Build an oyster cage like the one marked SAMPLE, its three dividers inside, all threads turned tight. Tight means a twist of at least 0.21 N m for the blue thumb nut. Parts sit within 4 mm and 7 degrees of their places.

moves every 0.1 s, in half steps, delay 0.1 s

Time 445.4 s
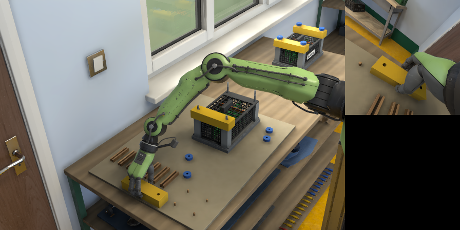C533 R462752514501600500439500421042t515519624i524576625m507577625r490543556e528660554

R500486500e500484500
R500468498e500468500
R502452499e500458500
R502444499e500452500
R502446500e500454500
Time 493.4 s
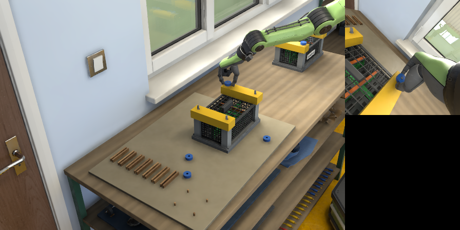C533 R546719635500600500408500539018t516523625i516569626m506545570r490541562e639662650

Rt483505500i515495500
Rt485508499i514492499
Rt494509499i506491499
Rt503511499i497490498
Rt509513499i492488497
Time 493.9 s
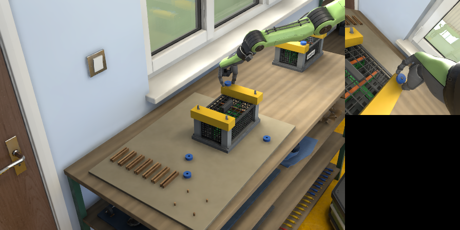C533 R546719635500600500408500539005t500532624i531559625m506545570r490541562e639662650

Rt511508500
hold
Rt511508499i494490497
Rt512508498i493490496
Rt513508498i492490496
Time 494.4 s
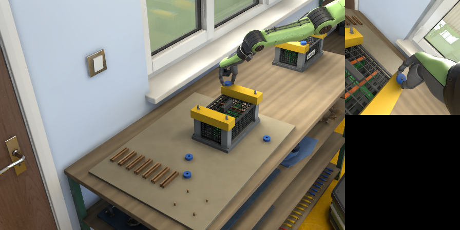C533 R546719635500600500408500539007t503531625i527561626m506545570r490541562e639662650

Rt514510497i493490496
Rt513511497i493489496
Rt512513496i494488496
Rt510514496
Rt505501499i498500499
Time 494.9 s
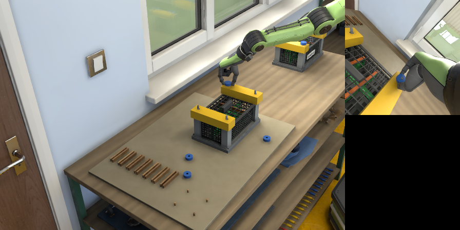C533 R546719635500600500408500539013t514527625i515565626m506545570r490541562e639662650

Rt503498500i499502500
Rt502496500i500504500
Rt498497500i501502500
Rt491499500i508500500
Rt485503500i514496500
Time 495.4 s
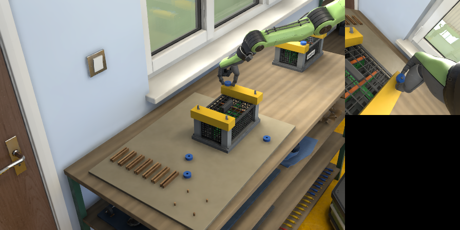C533 R546719635500600500408500539019t514523625i518569626m506545570r490541562e639662650

Rt484507500i515493500
Rt490509500i509490499
Rt500510499i500488498
Rt508512499i494488497
Rt510512498i492487496
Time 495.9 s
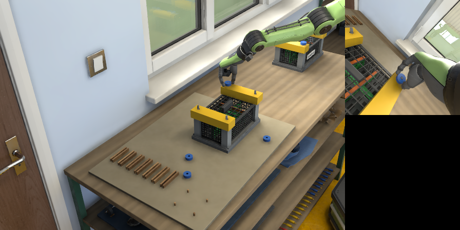C533 R546719635500600500408500539004t500533625i531559626m506545570r490541562e639662650

Rt511508499i494490497
Rt511508499i494490497
Rt512508498i493490496
Rt512508498i492491496
Rt513509497i492490495
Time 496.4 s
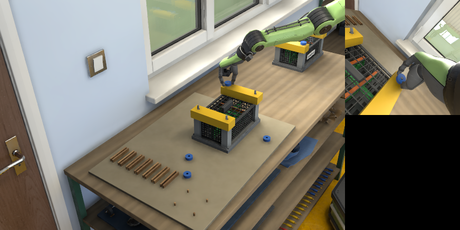C533 R546719635500600500408500539008t504530624i526562626m506545570r490541562e639662650

Rt514511497i493489496
Ri494488496
Rt511514496
Rt509514496
Rt504499500i498501500
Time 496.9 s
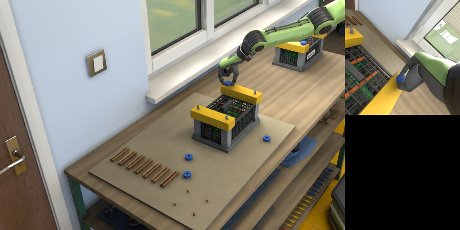C533 R546719635500600500408500539013t515527625i516565626m506545570r490541562e639662650

Rt502496500i498504500
hold
Rt494498499i504502499
Rt487502500i512498500
Rt483506500i516494500
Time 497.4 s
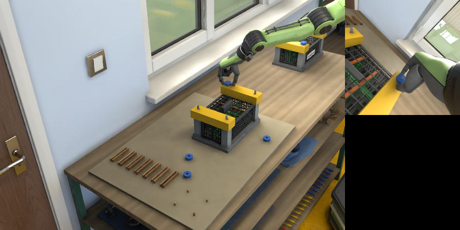C533 R546719636500600500408500539018t511523624i520569626m506545570r490541562e639662650

Rt487508500i512492500
Rt496509499i504492499
Rt505511499i496489498
Rt510513499i493487497
Rt511508500i493490497
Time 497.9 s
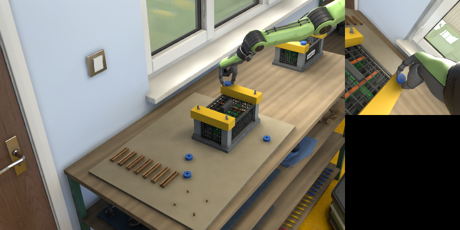C533 R546719635500600500408500539004t501533624i530559626m506545570r490541562e639662650

hold
Rt511508498i493490496
Rt512508498i493490496
Rt513509497i493490495
Rt513510497i493490496
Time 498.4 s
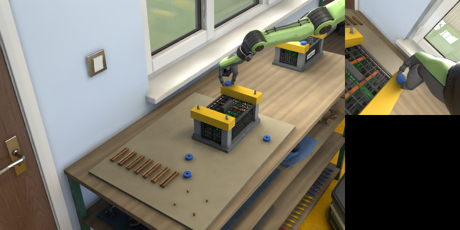C533 R546719635500600500408500539009t505529624i524563626m506545570r490541562e639662650

Rt514511497i494489496
Ri495488496
Rt511514496
Rt505500500i497500500
Rt504497500i498503500
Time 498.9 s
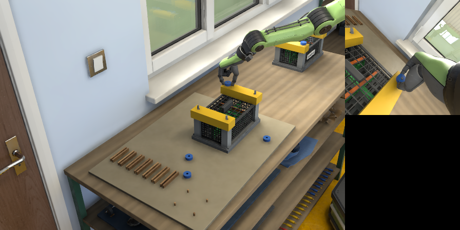C533 R546719635500600500408500539013t515527625i516565626m506545570r490541562e639662650

Rt502496500i498504500
Rt497497499i502503499
Rt490500500i509500500
Rt484504500i515496500
Rt485507500i515493500
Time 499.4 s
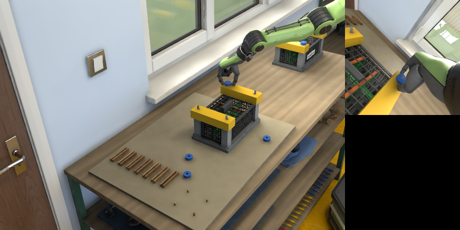C533 R546719635500600500408500539017t507524625i524568626m506545570r490541562e639662650

Rt492509499i507492499
Rt502511499i499490498
Rt508512499i493488497
Rt510512499i493488497
Rt511507500i494491498
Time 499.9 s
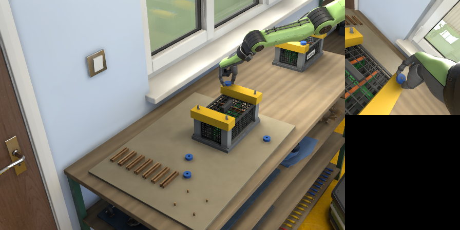C533 R546719635500600500408500539004t501533624i529559626m506545570r490541562e639662650

Rt511507499i494491497
Rt512507498i494491496
Rt512508498i493491496
Rt513509497i493490496
Rt514511497i493490496
